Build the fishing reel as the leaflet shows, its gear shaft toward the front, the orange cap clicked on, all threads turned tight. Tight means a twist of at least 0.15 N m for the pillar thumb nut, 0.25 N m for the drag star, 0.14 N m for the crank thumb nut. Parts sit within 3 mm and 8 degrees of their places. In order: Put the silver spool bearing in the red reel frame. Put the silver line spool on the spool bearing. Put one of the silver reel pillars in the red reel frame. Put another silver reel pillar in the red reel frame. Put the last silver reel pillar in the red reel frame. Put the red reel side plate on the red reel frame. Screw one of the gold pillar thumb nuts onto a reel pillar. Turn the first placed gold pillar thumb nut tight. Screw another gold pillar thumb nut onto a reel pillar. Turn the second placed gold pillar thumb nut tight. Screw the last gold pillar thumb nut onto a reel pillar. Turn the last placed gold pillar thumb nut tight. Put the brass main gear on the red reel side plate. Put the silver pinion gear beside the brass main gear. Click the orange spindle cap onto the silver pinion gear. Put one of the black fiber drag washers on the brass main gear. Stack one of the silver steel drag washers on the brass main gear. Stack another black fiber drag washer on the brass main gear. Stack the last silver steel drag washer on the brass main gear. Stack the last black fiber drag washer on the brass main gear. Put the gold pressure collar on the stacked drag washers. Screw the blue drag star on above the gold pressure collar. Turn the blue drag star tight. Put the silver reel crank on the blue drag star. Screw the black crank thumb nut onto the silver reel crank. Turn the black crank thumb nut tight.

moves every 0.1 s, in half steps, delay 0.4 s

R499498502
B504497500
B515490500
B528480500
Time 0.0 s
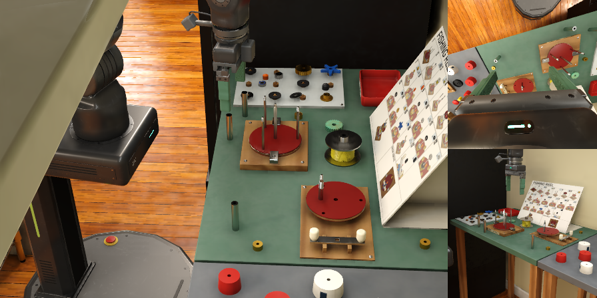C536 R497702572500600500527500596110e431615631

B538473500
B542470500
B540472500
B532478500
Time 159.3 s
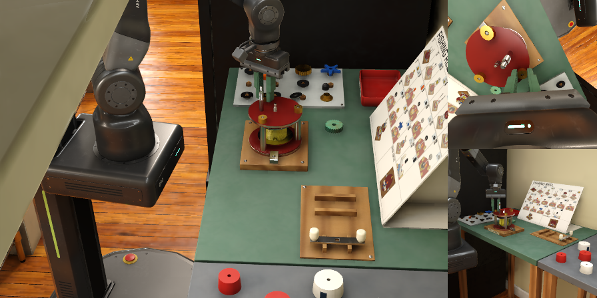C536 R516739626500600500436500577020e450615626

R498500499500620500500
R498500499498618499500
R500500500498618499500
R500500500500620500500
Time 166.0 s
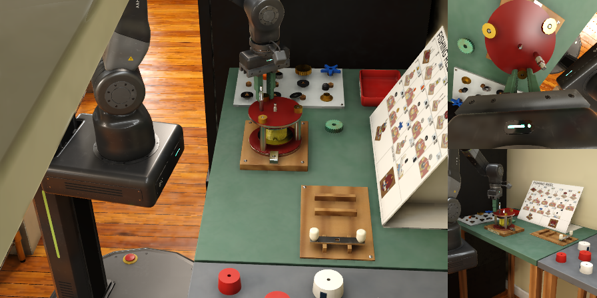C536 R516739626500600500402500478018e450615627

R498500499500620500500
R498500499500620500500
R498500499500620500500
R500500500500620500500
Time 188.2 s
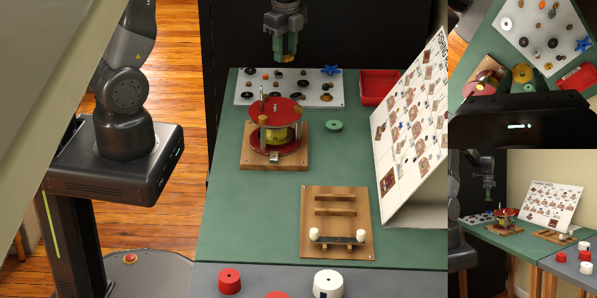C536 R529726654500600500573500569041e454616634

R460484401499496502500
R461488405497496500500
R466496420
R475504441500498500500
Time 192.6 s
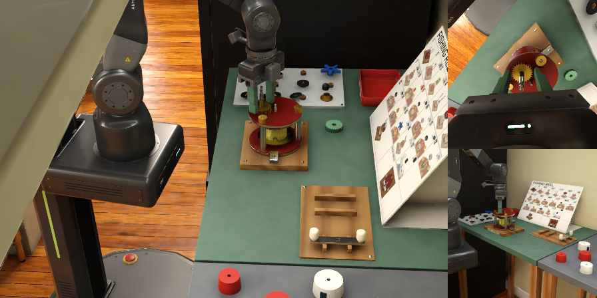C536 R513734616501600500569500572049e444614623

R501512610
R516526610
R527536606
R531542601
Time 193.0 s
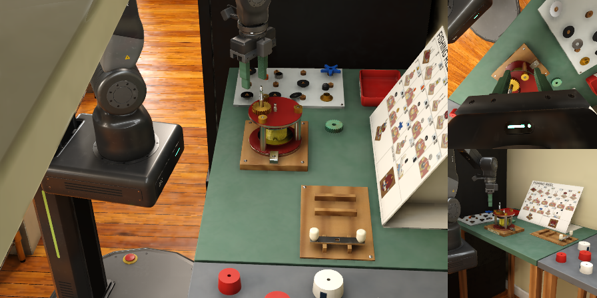C536 R509730637501600499569500572049e438613625

R536546598
R539550595
R540552594
R540552594
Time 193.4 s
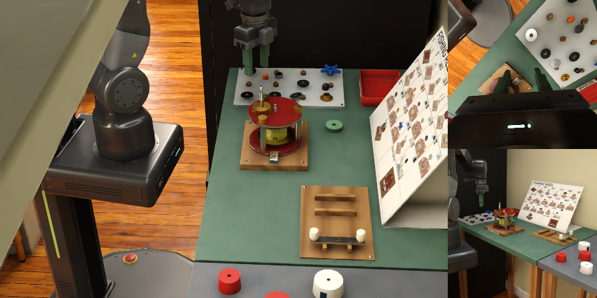C536 R514737659500600499569501572049e450616635

R541552592
R540552588
R533548572
R522540551
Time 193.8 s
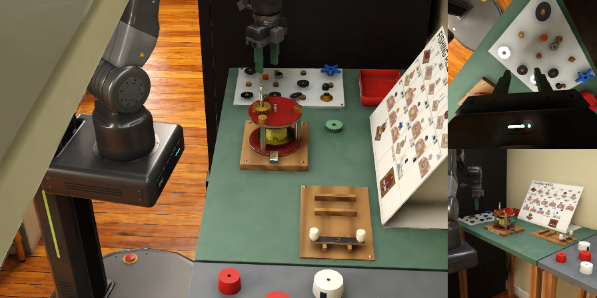C536 R522747679500600499569501572049e463623651

R512524526
hold
hold
hold
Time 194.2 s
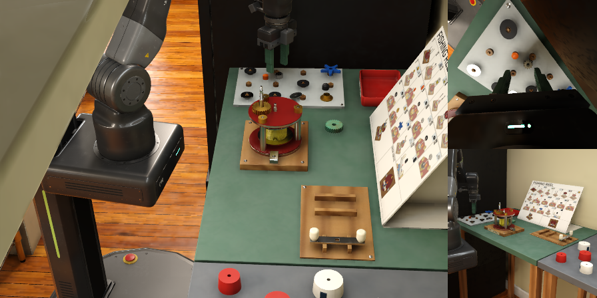C536 R528757695500600499569501572049e472631664

hold
hold
hold
R497498497
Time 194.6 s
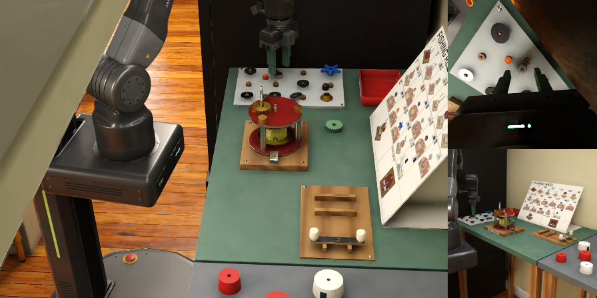C536 R529758696500600500569500572049e473632665

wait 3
R498512499500500500485
R498524499
R498528499
R498522499
R498512499
hold
hold
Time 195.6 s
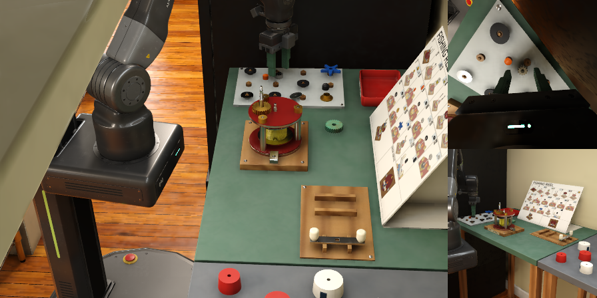C536 R529762696500600500569500572034e475634666

hold
R498498499500498500466
hold
hold
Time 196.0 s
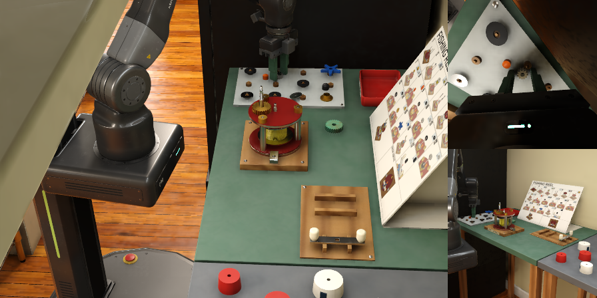C536 R529764696500600500569500572034e476635667

hold
hold
hold
hold
hold
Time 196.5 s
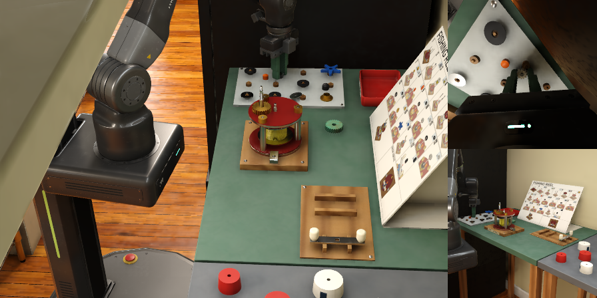C536 R529764696500600500568500573019e476635667

R495480485502496501500
R492458466502490501500
R492442442500486500500
R492436424498484499500
R492434413500482500500
R490434411500480500500
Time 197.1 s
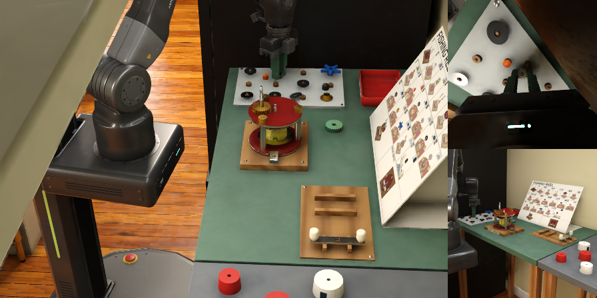C536 R529761694500600500567500574019e474632664

R490436411500480500500
R490440409497480500500
R489446403497480500500
R491454401499480502500
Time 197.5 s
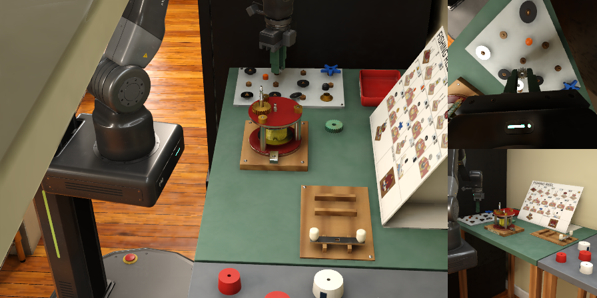C536 R527748678500600501557499582019e466623649

R489462397500480500500
R489470394498478499500
R487480393498478499500
R489488392499478502500
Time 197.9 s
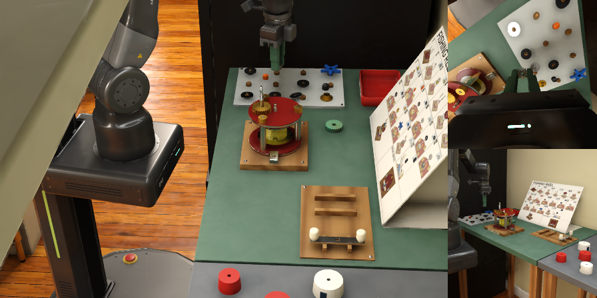C536 R526736659500600500544500590019e456617636

R489494392499480502500
R489500394497482500500
R492506413498484499500
R494512437498486499500
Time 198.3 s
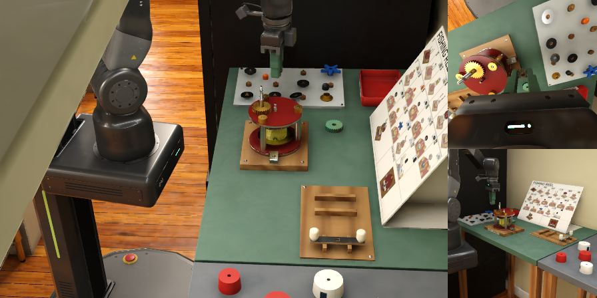C536 R524730637501600501529499596019e450615628

R498510466497492500500
hold
R498498499
hold
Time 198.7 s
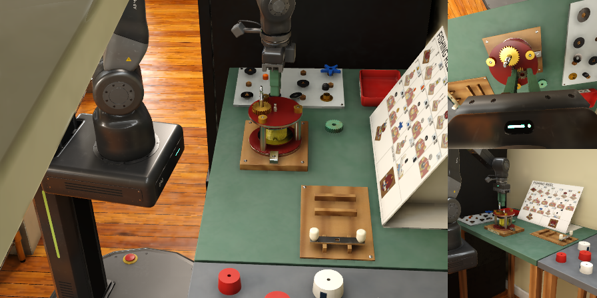C536 R522731617501600501517499599019e450615623

R498500499
R500506500502496501500
R499512502502494501500
R497516500
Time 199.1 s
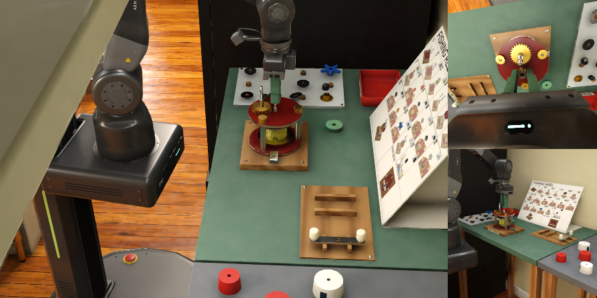C536 R522732614500600499514501599019e450615623

R497516500
R498516499
R500516500
R498516499
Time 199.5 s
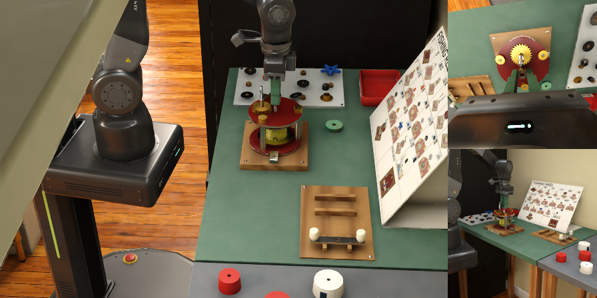C536 R522733614500600500512500599019e452615623

R498516499
hold
hold
hold
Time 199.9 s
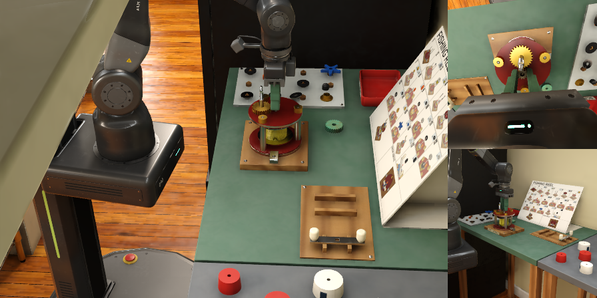C536 R522737614500600500512500599019e455616624

R498500499500500500510
R498500499500500500508
hold
hold
hold
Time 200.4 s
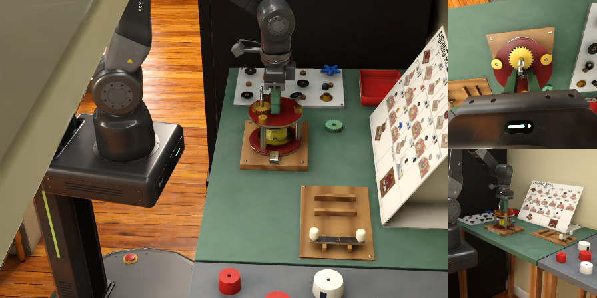C536 R522739614500600500512500599019e456616624

hold
hold
hold
hold
R499474504500500500503
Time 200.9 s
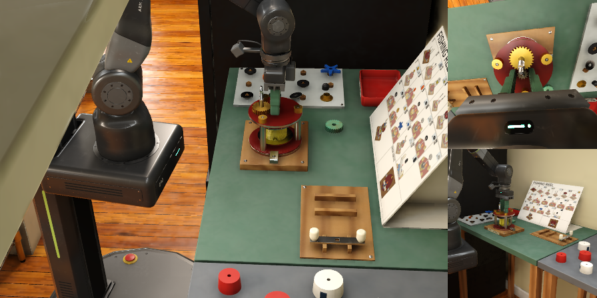C536 R522739614500600500512500599027e456616624

R500452516
R498458551500498500500
R497478588500494500500
R498488608500494500500
R499492611500494500500
R497500609502494501500
R498508608502494501500
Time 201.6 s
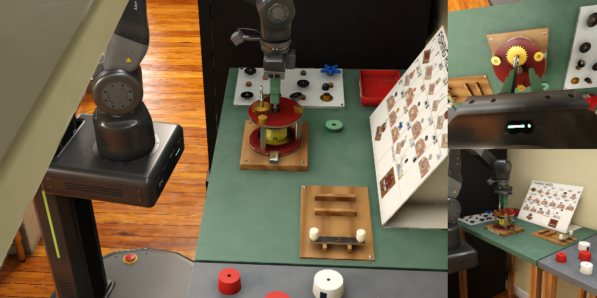C536 R521732621500600500511500599030e450615625

R497520606
R498530605501496498500
R498540602501494498500
R498546599503494500500
